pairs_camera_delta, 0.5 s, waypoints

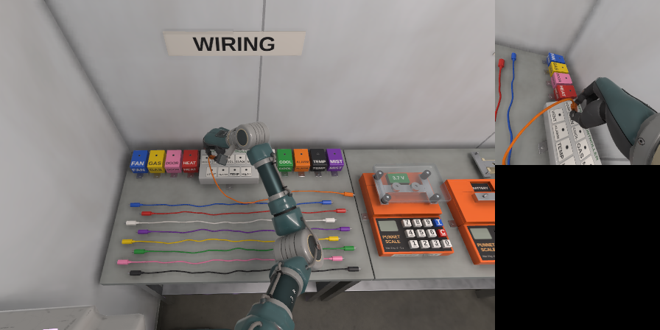R -113 -29 942, -18 52 84, -79 -58 19, 2, tips 15 35 124, 17 59 126, 7 46 62, -10 43 55, -22 42 51. Base. Camera 910, 1 -54 -84

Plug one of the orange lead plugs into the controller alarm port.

position x=+25 y=+8 z=+6 rotation rx=-24.3 ry=-8.6 rz=+15.0 grip=-2 thumb thumb_x=+2 thumb_y=+14 thumb_z=-5 index index_x=+2 index_y=-16 index_z=-6 middle middle_x=+0 middle_y=+0 middle_z=+0 ring ring_x=+0 ring_y=+0 ring_z=+0 little little_x=+1 little_y=+0 little_z=+0 | base forward=+0 left=+0 turn_left=+0.0
